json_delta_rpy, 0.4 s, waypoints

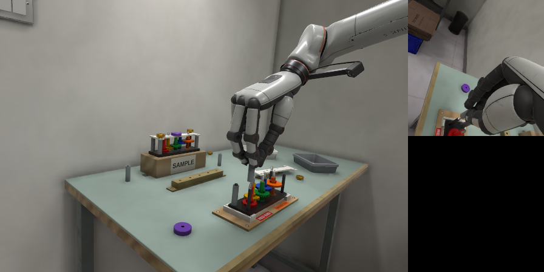R 399 323 942, 1 9 -100, -31 95 8, 2, tips 22 55 177, 34 76 178, 9 80 179, -14 59 87, -31 57 79. Base. Camera -83 515 1065, 97 -16 -17, -15 -99 7

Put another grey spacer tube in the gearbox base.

{"arm": {"position": {"x": 0.8, "y": -2.8, "z": -4.6}, "rotation": {"roll": 0.2, "pitch": -0.9, "yaw": 0.0}, "grip": 0.00, "thumb": {"thumb_x": 0.2, "thumb_y": 5.9, "thumb_z": -1.6}, "index": {"index_x": -1.2, "index_y": -1.6, "index_z": -0.4}, "middle": {"middle_x": -0.2, "middle_y": -4.0, "middle_z": -1.5}, "ring": {"ring_x": -0.2, "ring_y": 0.3, "ring_z": -0.2}, "little": {"little_x": 0.5, "little_y": 0.0, "little_z": -0.1}}, "base": {"forward": 0.1, "left": 0.0, "turn_left": 0.0}}
